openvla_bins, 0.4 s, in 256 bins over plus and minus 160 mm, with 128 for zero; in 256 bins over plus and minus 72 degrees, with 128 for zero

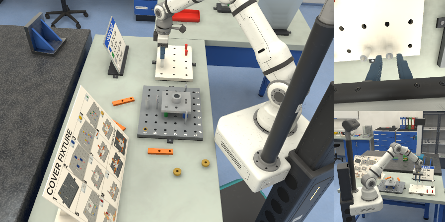R -21 -272 1517, -5 71 70, -3 70 -71, 28. Base. Camera 1816, 4 -71 -70

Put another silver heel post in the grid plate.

127 146 146 128 128 128 65 128 128 128
